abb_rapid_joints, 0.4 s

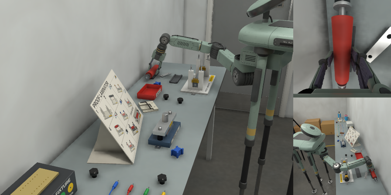R joints 43 97 -82 71 91 -79 -82, 918 -47 44, 33 13 -93, -87 -33 -36, 48. Torso joints 562. Base. Camera -362 1529 735, 59 -69 -41, -77 -64 -3
MoveAbsJ [43.3,96.7,-81.5,71.4,90.9,-79.4,-81.9], vmax, fine, tool0;
g_MoveTo 48.3;
Set_torso [562.5];
Set_base [0.0,0.0,0.0];

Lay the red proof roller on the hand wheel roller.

MoveAbsJ [43.5,97.0,-81.2,71.8,90.8,-79.5,-81.7], vmax, fine, tool0;
g_MoveTo 39.6;
Set_base [-0.1,0.2,0.0];
